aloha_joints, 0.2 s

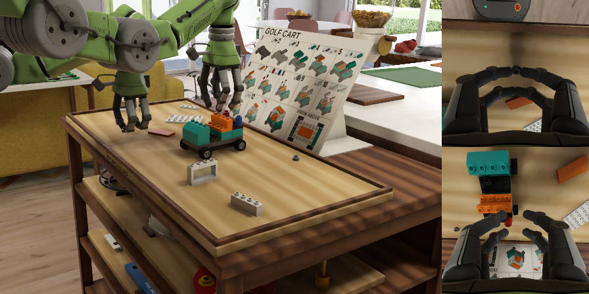R joints -22 29 33 51 120 149 47, 584 2 117, -1 0 -100, -7 100 0, 26, tips 19 -21 147, 18 21 146, -18 21 146, -18 -21 146. L joints -14 -30 62 81 120 148 44, 403 118 44, 0 0 -100, 0 100 0, 10, tips 18 14 131, 18 -12 130, -18 -6 129, -18 5 129. Torso joints 755. Base. Camera -14 -950 404, 50 80 -34, 85 -53 1
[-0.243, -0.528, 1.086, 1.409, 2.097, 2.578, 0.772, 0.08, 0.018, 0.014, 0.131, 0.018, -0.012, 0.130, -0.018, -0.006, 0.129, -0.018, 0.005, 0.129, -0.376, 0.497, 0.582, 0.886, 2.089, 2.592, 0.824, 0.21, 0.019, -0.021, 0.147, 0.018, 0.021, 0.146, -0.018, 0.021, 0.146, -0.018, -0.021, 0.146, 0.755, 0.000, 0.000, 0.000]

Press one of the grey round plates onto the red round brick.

[-0.243, -0.525, 1.084, 1.407, 2.098, 2.577, 0.773, 0.00, 0.018, 0.008, 0.127, 0.018, -0.002, 0.125, -0.018, 0.001, 0.125, -0.018, -0.002, 0.125, -0.388, 0.475, 0.602, 0.890, 2.070, 2.617, 0.818, 0.20, 0.019, -0.021, 0.147, 0.018, 0.021, 0.146, -0.018, 0.020, 0.146, -0.018, -0.021, 0.146, 0.755, 0.000, 0.000, 0.000]
